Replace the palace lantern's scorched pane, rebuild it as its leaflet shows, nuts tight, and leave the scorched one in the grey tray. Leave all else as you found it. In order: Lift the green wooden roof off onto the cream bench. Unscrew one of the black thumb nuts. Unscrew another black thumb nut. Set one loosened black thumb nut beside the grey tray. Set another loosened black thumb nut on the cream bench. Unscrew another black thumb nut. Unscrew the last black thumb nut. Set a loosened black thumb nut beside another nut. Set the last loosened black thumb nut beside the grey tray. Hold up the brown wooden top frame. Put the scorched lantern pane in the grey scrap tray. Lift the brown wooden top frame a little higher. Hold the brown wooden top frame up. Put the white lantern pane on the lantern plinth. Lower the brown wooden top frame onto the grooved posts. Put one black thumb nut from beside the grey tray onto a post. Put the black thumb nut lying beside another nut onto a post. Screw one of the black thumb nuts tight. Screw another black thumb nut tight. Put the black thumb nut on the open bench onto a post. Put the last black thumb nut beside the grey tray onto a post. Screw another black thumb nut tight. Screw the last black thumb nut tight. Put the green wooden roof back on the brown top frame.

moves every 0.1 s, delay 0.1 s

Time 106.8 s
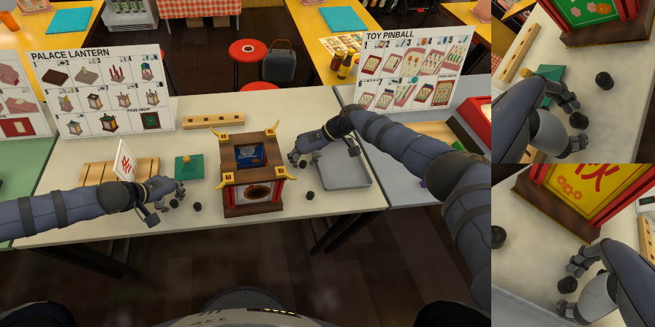C556 R550669366500600500400500492042t515517624i524573625m506573625r490540564l478539558e594589302 L444667329500600500442500419037t514479625i524427625m506427626r490459564l478460558e371580268 E500556

R500460500500504500500t500503500l500500502 L500452500500509500500
R500456499500506500500l500500501e524478495 L500449500499512500500
R500456500499507500500e521476496 L499449499499512500500
R500456501499507501500e518478496 L500448499500512500500
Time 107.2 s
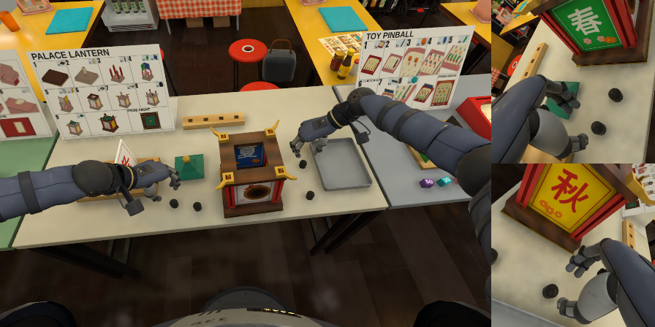C556 R550651366501600500400501499039t516520624i524573625m506573625r490540566l479539559e604579300 L443646329500600500431500428037t514479625i524427625m506427626r490459566l479460559e367567267 E500556

R500456500500507501500 L500448500500512500500
R500456499500507500500 L500448500499512500500
R500456500500507500500 L502449501499512500500t501504500i500497501m500497500
R500456500500507500500 L513455504500514500500t501509500i500491501m500491500e503490512
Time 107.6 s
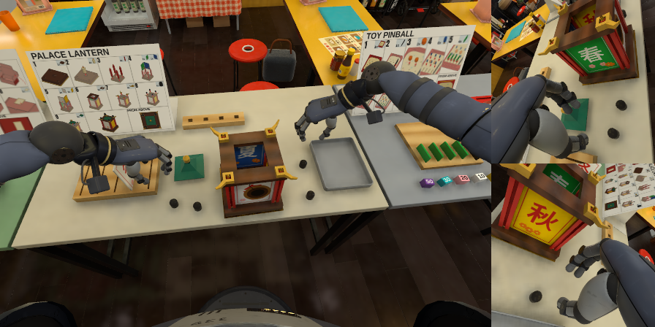C556 R550633366500600500400500509039t516520624i524573625m506573625r490540566l479539559e610572298 L444626329500600500420500440037t514479625i524427625m506427626r490459566l479460559e365561264 E500556

R500457498499508500500 L525464508500516500500i500492500e509494527
R498461490499508500500 L537482512499515500500e517499541
R495467480500508500500 L547498514499513500500e524507548
R493479470500508500500 L550504514500512500500e530509549
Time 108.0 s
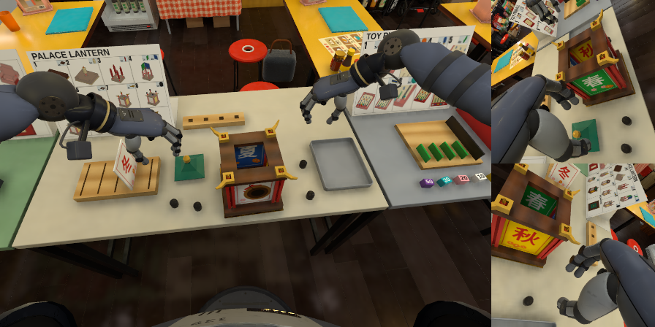C556 R549613363500600500403500522039t515520624i524573625m506573625r490540566l479539559e617562293 L457611333500600500408500461054t515488625i524419625m506418626r490459566l479460559e372559280 E500556

R490490461500508501500 L550505513500511500500
R488495458500507501500 L548505513500511500500
R489498461499506500500e514492482 L546505513500511500500
R491499470499505500500e510495486 L537504511501509499500
